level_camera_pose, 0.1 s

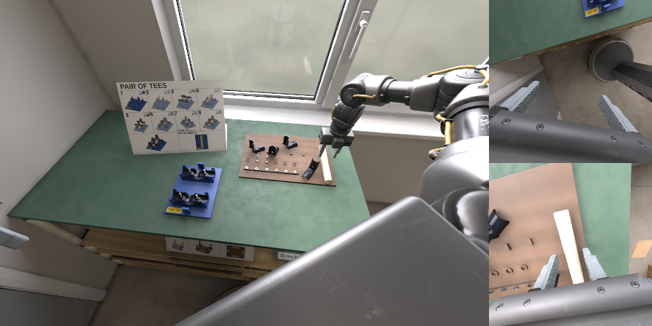R 342 593 534, 0 100 0, 99 0 -11, 46. L -420 322 135, 0 100 0, 82 0 -57, 110. Base. Camera 656, 0 77 63, 100 0 0
R585648384500600500599500489046 L395580284500600500582500443110 B500500500

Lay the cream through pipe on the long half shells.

R585652384
